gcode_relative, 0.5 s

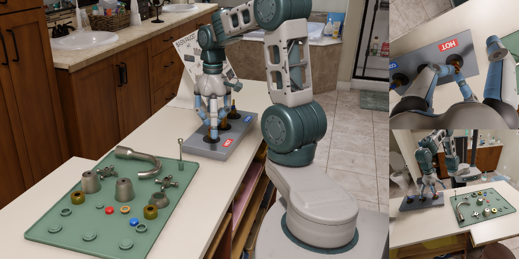R 410 -352 98, 0 0 -100, 93 36 0, 3, tips 0 -11 158, 98 0 155, 0 12 158, -98 0 156. Base. Camera 83 696 589, 31 -85 -43, -94 -34 -1

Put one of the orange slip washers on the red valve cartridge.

G91 G1 X0.6 Y-2.0 Z0.9 A0.0 B0.0 C0.0 S0.0
